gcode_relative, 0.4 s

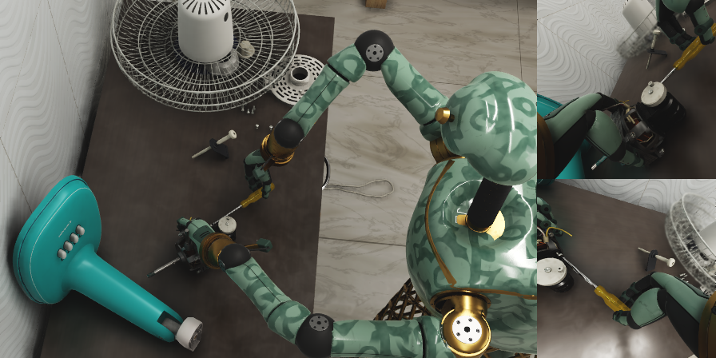R 425 -168 51, -15 39 -91, 66 -64 -39, 10, tips 12 26 105, 19 49 106, 4 50 105. L 531 -36 49, 13 -11 -99, -68 72 -17, 71, tips 3 1 103, 19 -84 106, 3 -81 105. Camera 373 714 1615, 2 -50 -86, -100 -9 3

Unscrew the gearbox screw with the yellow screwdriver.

T1 G91 G1 X-3.6 Y-0.2 Z2.9 A-16.8 B-15.5 C2.3 S0.5
T2 G91 G1 X-0.1 Y0.7 Z-0.1 A0.0 B0.0 C0.0 S55.9
